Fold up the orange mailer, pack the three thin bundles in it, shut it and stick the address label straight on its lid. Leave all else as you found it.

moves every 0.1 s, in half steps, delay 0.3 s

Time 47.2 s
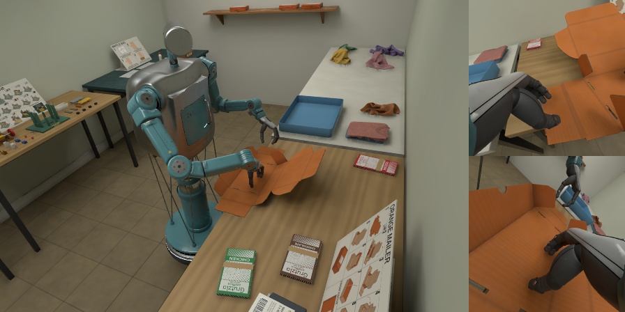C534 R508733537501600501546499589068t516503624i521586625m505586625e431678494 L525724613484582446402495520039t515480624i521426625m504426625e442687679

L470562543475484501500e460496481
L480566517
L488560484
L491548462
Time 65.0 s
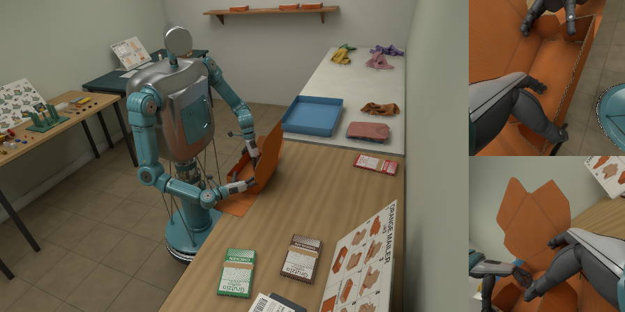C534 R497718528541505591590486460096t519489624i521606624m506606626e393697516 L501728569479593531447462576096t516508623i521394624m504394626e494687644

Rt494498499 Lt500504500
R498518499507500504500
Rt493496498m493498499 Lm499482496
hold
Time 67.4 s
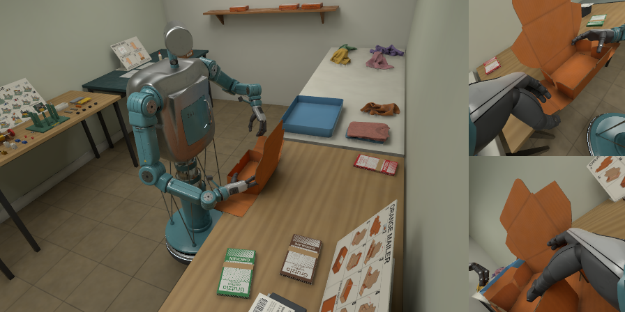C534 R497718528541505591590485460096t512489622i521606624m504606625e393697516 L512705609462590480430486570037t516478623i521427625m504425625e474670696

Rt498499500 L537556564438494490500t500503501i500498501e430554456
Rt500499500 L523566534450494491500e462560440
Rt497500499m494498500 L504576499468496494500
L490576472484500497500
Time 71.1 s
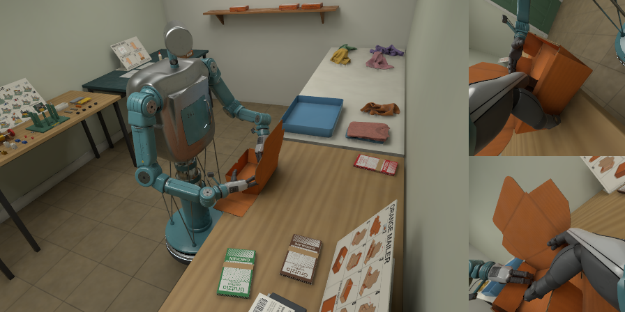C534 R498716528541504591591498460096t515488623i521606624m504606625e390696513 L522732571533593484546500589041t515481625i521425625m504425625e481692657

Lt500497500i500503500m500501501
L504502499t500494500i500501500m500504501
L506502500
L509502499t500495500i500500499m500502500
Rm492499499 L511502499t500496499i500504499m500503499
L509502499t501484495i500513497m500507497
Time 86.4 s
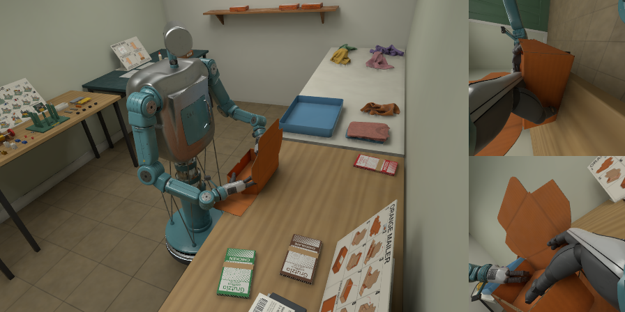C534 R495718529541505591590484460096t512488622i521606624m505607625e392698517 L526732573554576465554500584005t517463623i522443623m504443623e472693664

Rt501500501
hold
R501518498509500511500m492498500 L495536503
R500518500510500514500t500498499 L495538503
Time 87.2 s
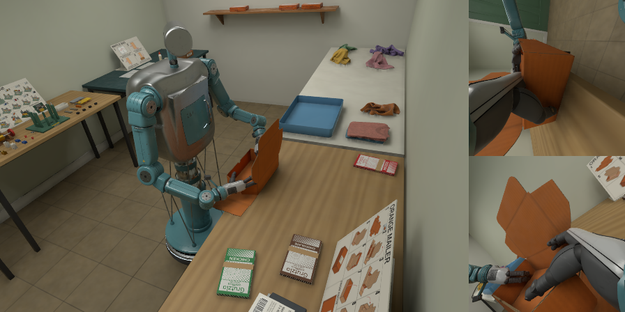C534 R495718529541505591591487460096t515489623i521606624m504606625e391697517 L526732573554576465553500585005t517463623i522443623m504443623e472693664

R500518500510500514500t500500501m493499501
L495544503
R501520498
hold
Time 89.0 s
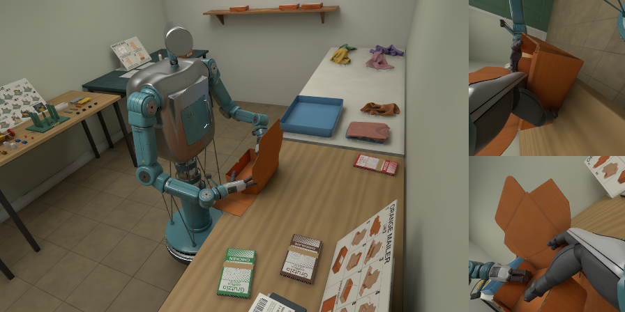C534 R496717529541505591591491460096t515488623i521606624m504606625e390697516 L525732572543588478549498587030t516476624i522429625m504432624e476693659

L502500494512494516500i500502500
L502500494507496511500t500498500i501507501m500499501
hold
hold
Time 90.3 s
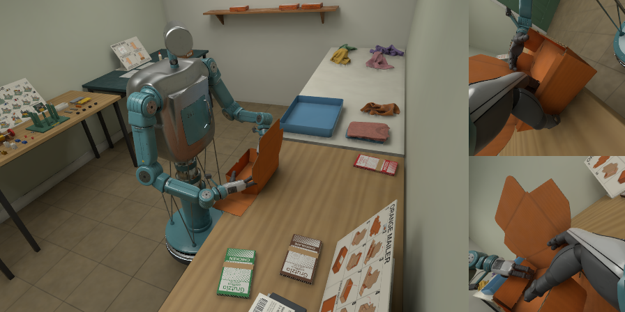C534 R496717529541505591591491460096t515488623i521606624m504606625e390697516 L524731571533594487544497590039t515480624i521426625m504427625e480693653

hold
L504502501499502502500t500495500i500501500m500504501
L504502501496506501500
L506504502496506501500m500505500
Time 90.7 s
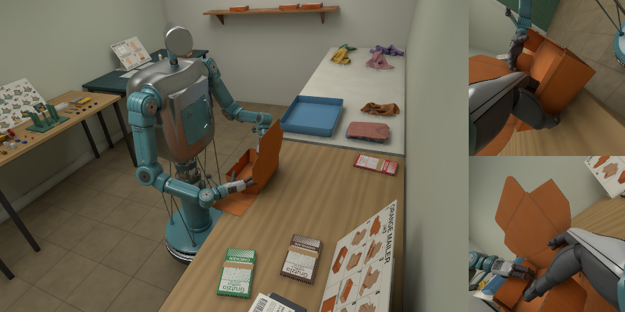C534 R496717529541505591591490460096t515488623i521606624m504606625e390697516 L524732571533594487544497590038t515480624i521426626m504427625e480693653

L505504504496506501500t500496500m500500499
L505502504494504500500t500496500
Rt501500500 L505502504491504501500t500496500m500499500
L505502504493504504500t500496500
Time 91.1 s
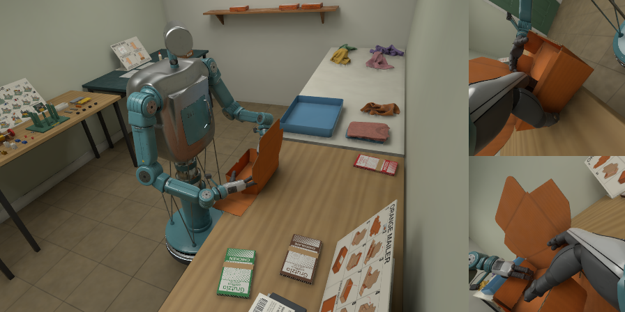C534 R496717529541505591591490460096t515488623i521606624m504606625e390697516 L525732572532593482549500587032t515474624i521427626m504429625e480693654

L505500504493504504500t500496500
L505500506493504504500t500496500
Rt499499500 L505500506493502504500t500501500
Rm491499501 L505500506493502504500t501490496i500510498m500505498
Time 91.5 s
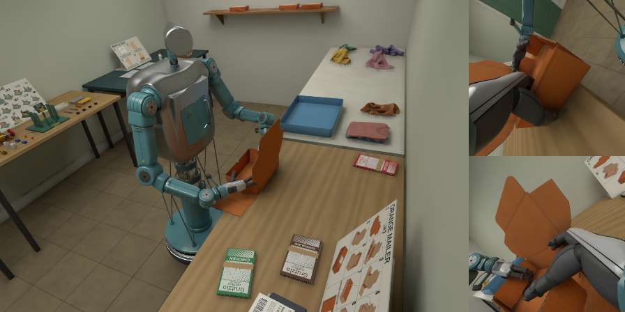C534 R496717529541505591591490460096t516488623i521606624m504606625e390697516 L525732572530593477551506586029t516471624i521426626m504428626e480692656

L505500506491504501500t502479492i500517496m501509497
L505502504490504499500t503471487i499522493m501512496
Rt499501500 L502500501490504497500t502481492i499513496m500506498
Rm492497499 L499500498490504497500t502483492i500508497m500504499
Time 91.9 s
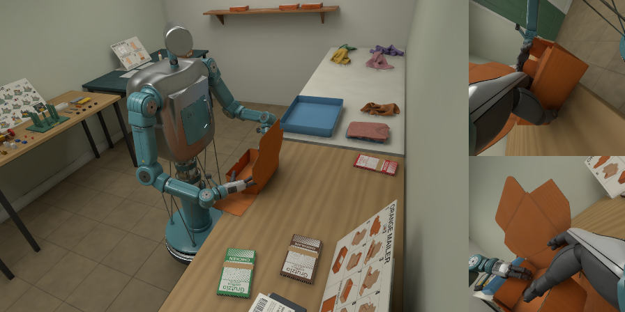C534 R496717529541505591591490460096t516487623i521606624m504607626e390697516 L526731574527591470553512584011t516461621i521436624m504434624e480692657

L499500498490502497500t502482491i500510496
L499500496492502498500m500503499
Lt502479490i499514495m500507498
Rt501500500
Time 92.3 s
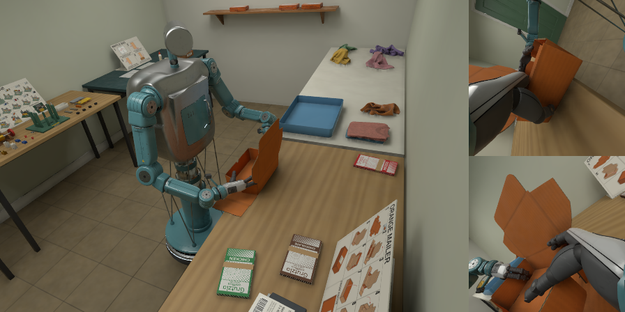C534 R496717529541505591591490460096t515488623i521606624m504606625e390697516 L526731574529589464554516582004t517457620i521439623m504437623e479692659

Lt502478490i499515495
Lm500507497
L497500495499500498500t501481492i500512496m500506498
R498522499508500507500 L497500495495500490500t501486494i500509497m500504498
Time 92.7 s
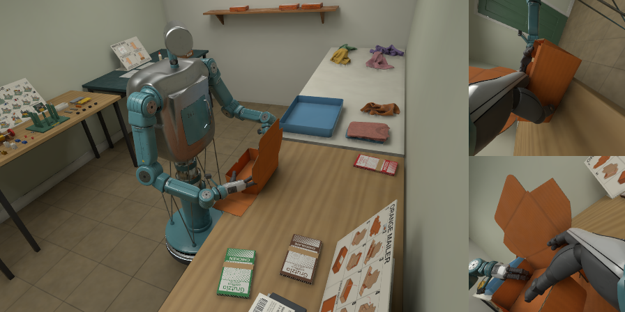C534 R496717529541505591591490460096t515488623i521606624m504606625e390697516 L526731574529588463555516582003t516458621i520439623m504439623e478692659

R496524501507500504500 L495502494491500483500t500490497i500506499m500503499
R496524501505500504500 L495504494489498480500t500492497i500504499m500502499
R496524501505500504500t499500500m492499500 L495504494489498480500t499494498i500502499
R496524499505500504500 L495506494489498480500t499494498i500501499m501501499
R496524501507500504500 L495510496491500481500t497495498
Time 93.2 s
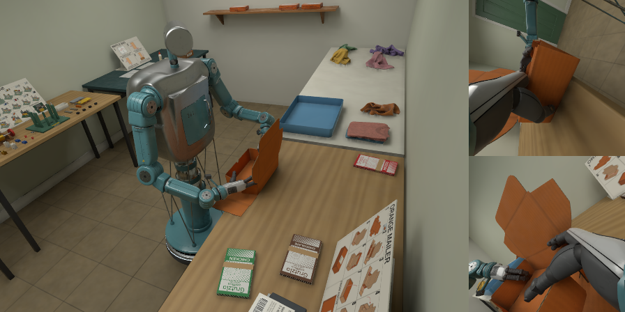C534 R496718529541505591591487460096t517488623i521606624m504606625e391697517 L526732574538583460556514582005t517459622i520439624m504439623e474693662

Rt496498499 L492516498493500483500i500500501
L494520498494502486500i500499501m500499500
Rt495498499 L494524498t499493498i500502500m499500501
L494528498
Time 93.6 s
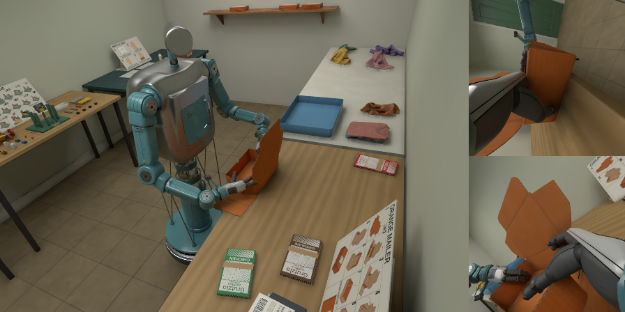C534 R496718529541505591590485460096t518489623i521606624m503606625e392697517 L526731574546577456556513582006t517461623i520439623m505439623e470693663

Rt496498498 L492528498t499494498
R497522503 L492530498
Rt497497498m493499501 L494528498497504491500
Rt498496498
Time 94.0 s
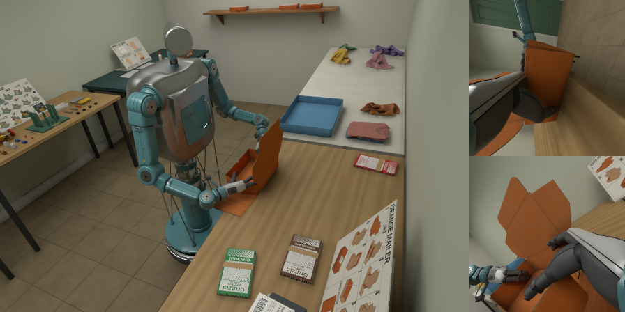C534 R496718529541506591591485460096t515490623i521606624m504606625e392697517 L527731574548576456555513582007t517461623i520440624m504439624e470694663

hold
Rt499497498
Rt499497499m493499500
Rt499497499
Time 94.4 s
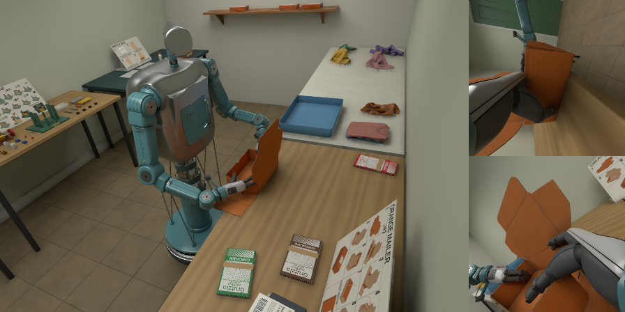C534 R496718529541505591590485460096t514487621i521606624m504607626e392697517 L527731574548576456555513582006t516461623i520440624m504439624e470694663

R498518501t500505502i500493501m497496499 Lt500496499i500501500
R497504503511504512500t500512503i500487501m500491499 L492524498t500499500i500501500
R498490501514510517500t500515503i500485501m500489499 L493518496t500501500i500499500m500499500
R498474499514512517500i500488500m499488500 L494514494t500501500i500498500m500498500
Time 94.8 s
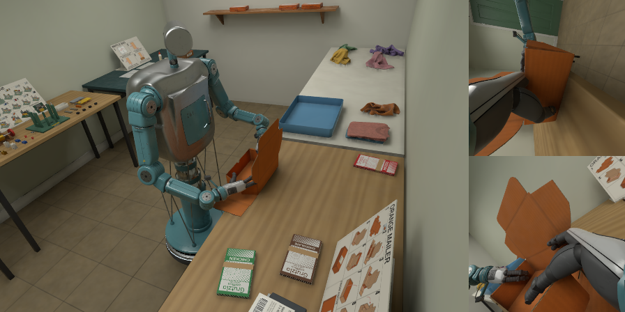C534 R496718529541505591591485460096t515486621i521606624m504606626e392697517 L527731574548576456555513582006t516461623i520440624m504439624e470694663

R492466493510512516500t501508500i500488500m499488500 L495508494t500502500i500497500m500497500e483504495
R468472474502512513500t500505498i500488500m500488500e441480474 L495504494t500502500i500497500m500497500
R443486453495514511500t500509499i500488500m500488500e426472469 L495500494t499509500i500493500m500493500
R430496443489512509500t500510500i500495500m500488500 L495496494t499518500i500487501m500488501
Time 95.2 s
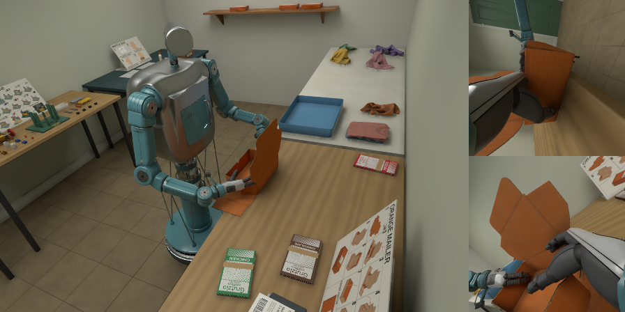C534 R495713528547505588588497453072t515502625i521587625m504592625e384696516 L526731573548575455556513582011t516464623i521438624m504437624e470694663

R426500442487510509500t500512500i500495500m500490500 L495494494t499525500i500482501m500483501
R426504440486510510500t500510500m500495500 L496492493t500523501i500480501m500481501
R426508440484510510500t500505500i500495500 L496490493501498498500t500519501i500481501m500482501
R428516440481512513500t501518497i500486497m500493498 L495486490508498502500i501489500m500489500
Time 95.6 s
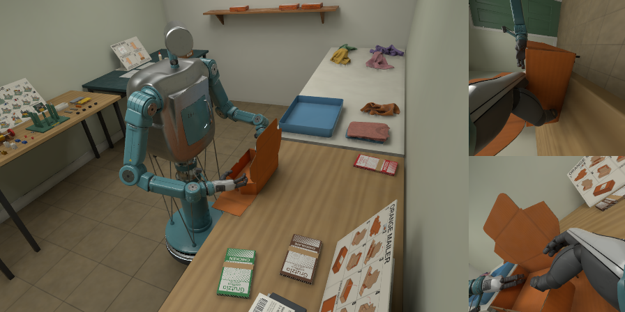C534 R481712517554515583584500446050t515512624i521577625m504577625e368690510 L526730572549574454557512581038t515479624i521426625m504425625e468694663

R432526442478512516500t500502500i501500500m500499500 L494486486517496505500
R440538442475512522500t501509498i500496499m500496499 L495488482529494509500
R445546446472512523500t500493501i500508501m500503501 L495494482536492511500
R451550454475512522500t500495501e470466482 L495494482540490514500
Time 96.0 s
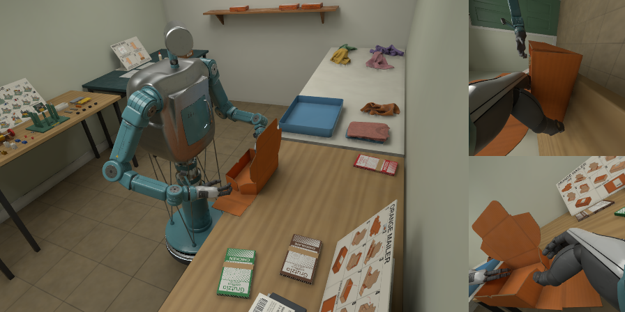C534 R468715505558529576579500439031t515524624i521567624m504573624e355681508 L525728571549576457556510582073t515497625i521409626m504409625e470694661

R454552465478510518500m500502501 L495496482540488514500
R461552478486506512500 L500502481536490511500
R466552489491504508500 L506508481531492509500
R474552504 L513518485519496508500
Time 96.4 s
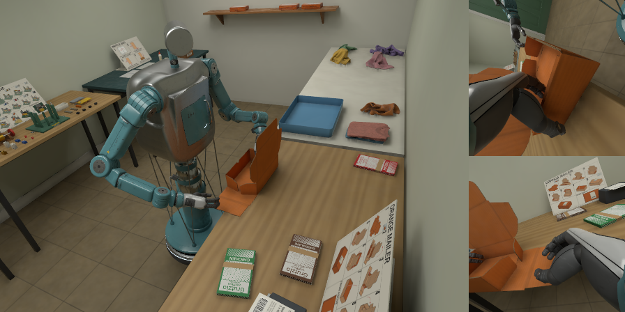C534 R455727493558553562573500432039t515520624i521574625m504574625e349674505 L523726567543589485550490586075t515498625i522408625m504408625e477695650

R485550514 L519524487
R503542526 L519528487500500500500
R515536534 L518526489
R524528543 L512520495i500499500
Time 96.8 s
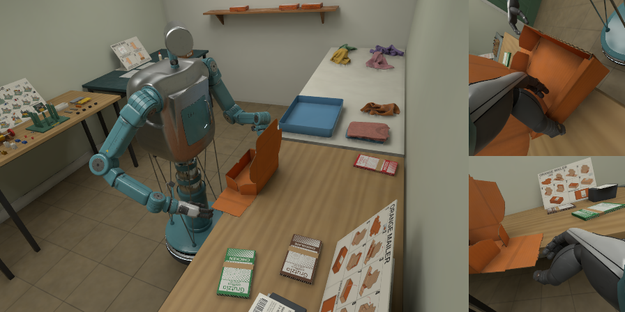C534 R450736493557557559572500431040t515520624i521574625m504574625e349679512 L525729565539592500548479586075t515498625i522408625m504408625e483693641

R528512546498498499500
R523476534493490496500 L508520502t499499500
R516444517485478489500 Li500497500
R511434505476464484500e495484467
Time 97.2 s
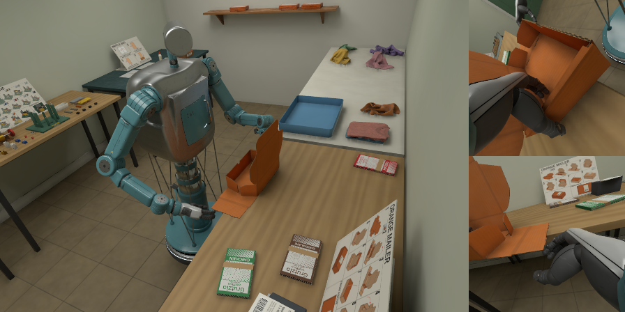C534 R453743501557557559572500431040t515520624i521574625m504574625e352683517 L527731563539592498548481586074t515499624i522410625m504408625e484693639

R513438498468452480500 Lt500498500
R518444495467448477500i501500501 Li500497501
R524450497468448475500 Li501496501
R529456502466448475500
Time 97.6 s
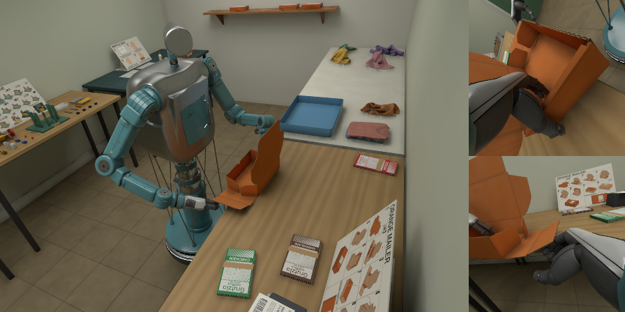C534 R456731504548562562586481452040t515520624i521574625m504574625e352680511 L528731563539592498548482586074t515498624i521410625m504408625e484693639

R534460506465448477500
R539464510465448477500
R541468515467448477500i501503500 Li501495499
R545470518467448477500i501504500 Lt501500500i502494499
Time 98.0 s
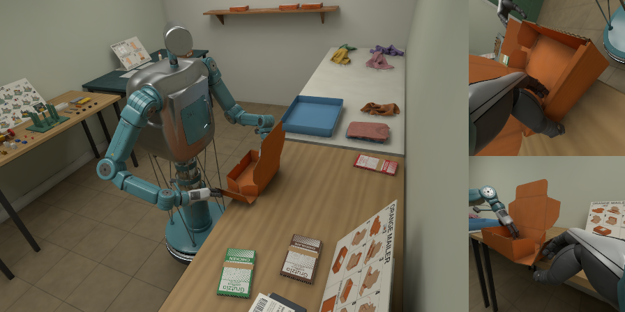C534 R461721505536570561591458494039t515519624i521571626m504574625e360681502 L528731563538592497548482586073t515497624i520410626m504408625e484693640

R549472519465448477500i500505500
R554476523465448477500 Li502494499
R558480528465450477500i500504500
R564482538465452477500i500502500 Li502494499
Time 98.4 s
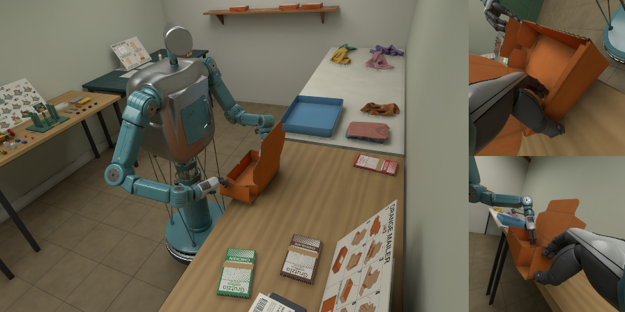C534 R468716508528579555579448534039t515519624i522572625m504574625e374683492 L528731563539592497548482586073t515498624i521410626m504408625e484693640

R564486543466458475500i500499500
R557496547471474470500 Li502494500
R548510548476490470500t499502500i500498500 L501518502
R544528541469500478500
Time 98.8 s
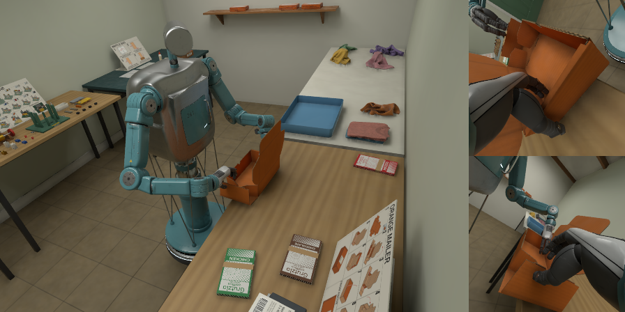C534 R481711514524587543550451571042t516518625i521576625m504574625e393684488 L528731563539592498548482586074t515498624i521409625m504408625e484693640

R543544530462506488500t499503499 Li502493500
R538556518453512496500 Lt499500500
R531562507447516503500t500501500
R525564501451516508500t500499500
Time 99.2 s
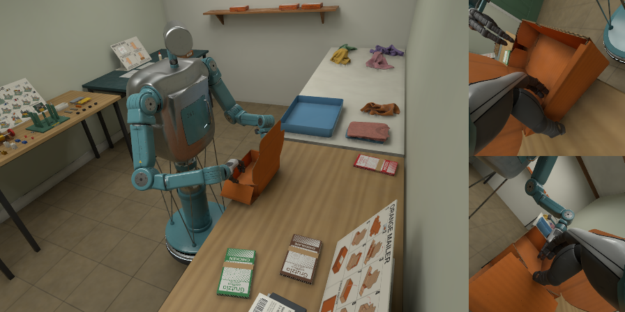C534 R492716523538590521537464586040t515519625i521574625m504574625e398687492 L528731563539592498548482586074t516498624i521409625m504408625e484693640

R517560499462514509500
R509538499477510506500
hold
hold
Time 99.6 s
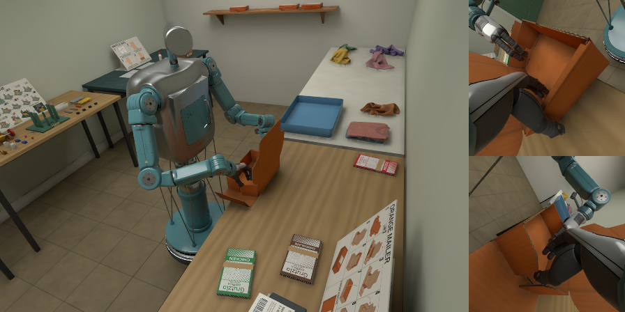C534 R497728523535593489546493589039t515520624i521574625m504574625e402689496 L528731563539592497548482586074t515498624i521409626m504408625e484693640

R501502498 Li501492499
hold
hold
R503502497 Lt501500500
R503504497t501500501 Li502492499
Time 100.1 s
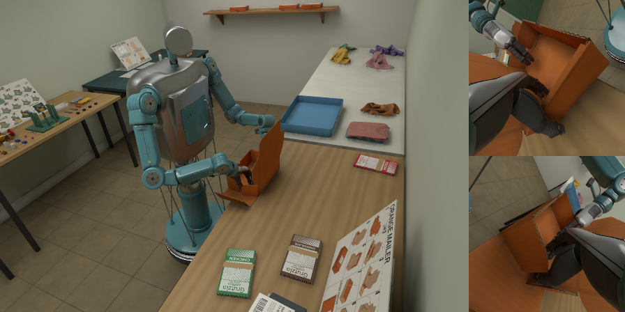C534 R498731523533592482549500587040t515520624i521574625m504574625e403690497 L528731563539592497548482586074t515498624i521409626m504408625e484693640

hold
hold
hold
R500494500t500500499
R493456508 Li502491499
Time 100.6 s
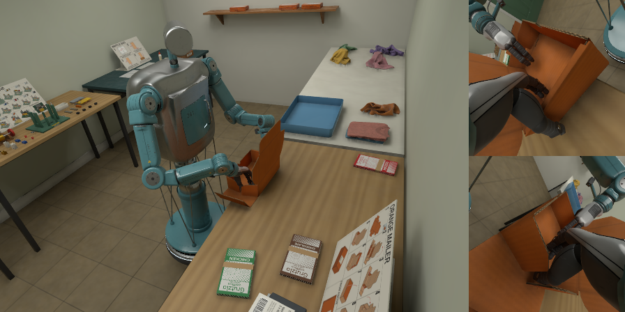C534 R498731523533593482549500587040t515519625i521574625m504574625e403690497 L528731563539592497548482586074t515498624i521409626m504408625e484693640

R483418514502502501500
R472412504514508502500
R465430485530516505500
R462460467544524507500e448494486
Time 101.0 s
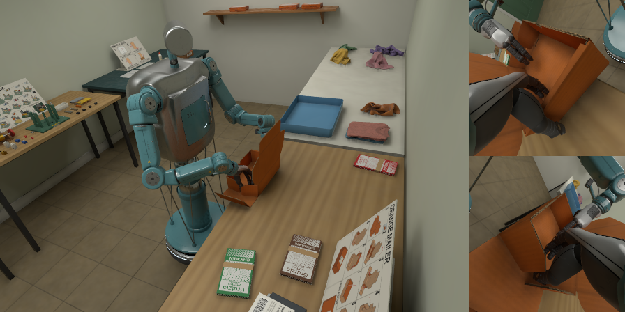C534 R496725524533592482549500587040t515520624i521574625m504574625e402689495 L528731563539592497548482586074t515498624i521409626m504408625e484693640

R459484456550528509500e435496495
R459496450551532509500
R459498448554532508500
R459498450554532508500
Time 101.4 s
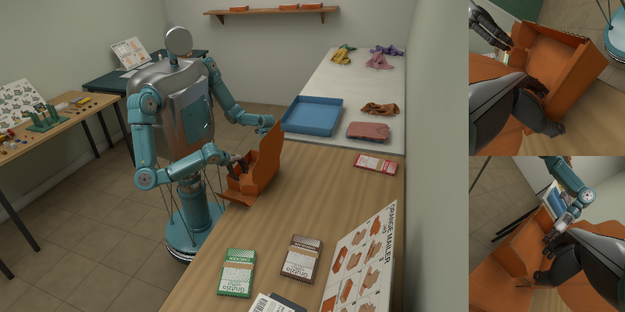C534 R487712520528596504562479576040t515519624i521574625m504574625e392687492 L528731563539592497548482586074t516498624i521409626m504408625e484693640

R457498449552530508500
R457500449552530508500
R458500452551532509500 Li502491498
R459502456549534511500
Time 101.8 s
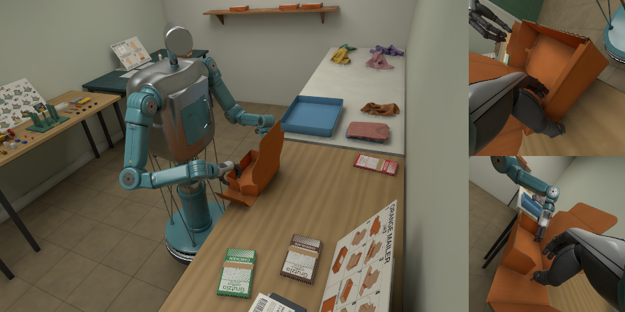C534 R479711512527591530577461551040t515519624i521574625m504574625e378685493 L528731563539592497548482586074t516498624i521409626m504408625e484693640

R459506462546538512500
R463510472541542515500e451502546
R466514481536544517500
R467516486533546521500
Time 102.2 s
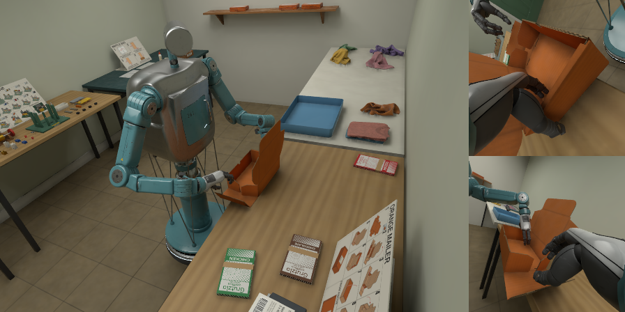C534 R469710502533575557588454509040t515519624i521574625m504574625e368685499 L528731563539592498548482586074t516498624i521408625m504408625e484693640

R467516486533548523500 Li502491500
R468516488531548522500
R468518488532548520500
R467524490532548520500
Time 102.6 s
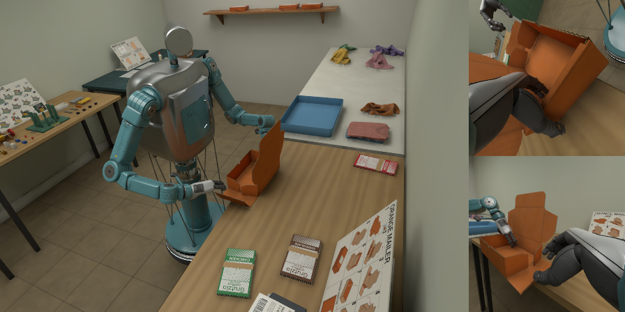C534 R462712499542566562591468473040t515519624i521574625m504574625e357683509 L528731563539592498548482586075t516498624i521408625m504408625e484693640

R470536495530544520500
R480564511521530515500
R493586523510516507500
R499564518
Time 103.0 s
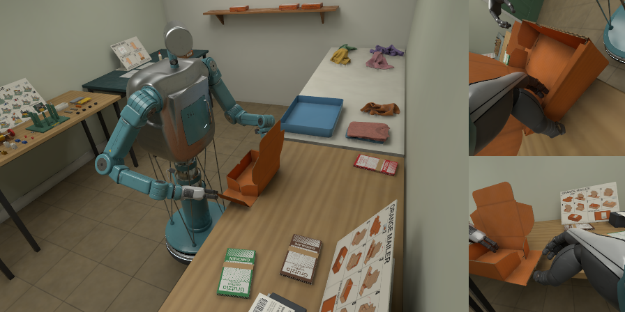C534 R455717497554559560578491438040t515519624i521574625m504574625e348679518 L528731563539592497548482586074t516498624i521408626m504408625e484693640

hold
hold
R502500499
R505492497499498502500
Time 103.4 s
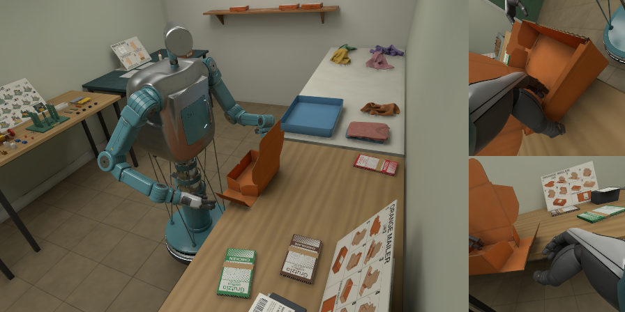C534 R454730500558557558571499429040t515519624i521574625m504574625e350682524 L528731563539592497548482586074t516498624i521408626m504408625e484693640

R514452494493492510500e492488470
R530410492482486518500e499486449 Li501491498
R556406500475478522500e531506434
R580428512473474521500
